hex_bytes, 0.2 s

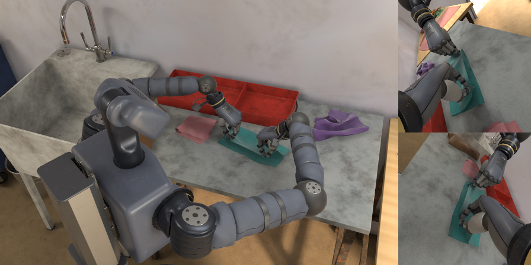R 179 1097 1045, 1 100 -1, -74 2 68, 0, tips 15 41 123, 19 54 124, 6 45 63, -10 43 56, -22 42 51. L 52 1096 1145, 0 100 0, -83 0 55, 0, tips 16 -40 123, 17 -54 124, 7 -45 63, -10 -43 56, -22 -42 51. Base. Camera 1141, -4 68 73, 100 6 0

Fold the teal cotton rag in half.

83680385B7FE7F9742FFF8008008008008008008008008008008008008008008008338068647FF7FF852FFF800800800800800800800800800800800800800800800800800800
